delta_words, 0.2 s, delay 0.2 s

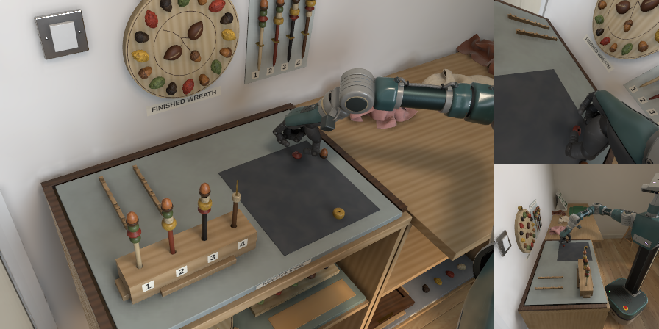R 153 722 856, 0 100 -1, -88 1 48, 20, tips 16 22 106, 17 71 107, 6 43 74, -10 40 66, -21 39 59. Base. Camera 785, 3 67 74, 100 -5 0

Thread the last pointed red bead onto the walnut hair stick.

R right 18 down 17 away 32 tipaway 0 open 1t501500500i500501500m500500500r499500500l500500500 B500500500
